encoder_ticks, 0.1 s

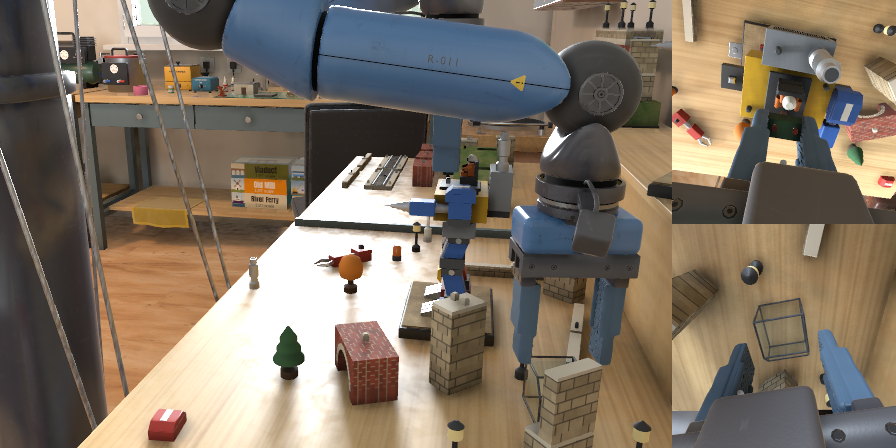R joints -3 20 62 0 -83 -97, 550 -191 868, 0 0 -100, 98 17 0, 58. L joints -31 10 100 0 -109 31, 435 0 996, 1 0 -100, -1 -100 0, 27. Torso joints 832. Base. Camera 461 -747 1138, -19 94 -29, 98 20 0
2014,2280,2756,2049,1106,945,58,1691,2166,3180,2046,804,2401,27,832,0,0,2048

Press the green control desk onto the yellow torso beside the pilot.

2014,2280,2756,2049,1106,945,58,1692,2167,3178,2047,803,2400,0,832,0,0,2048
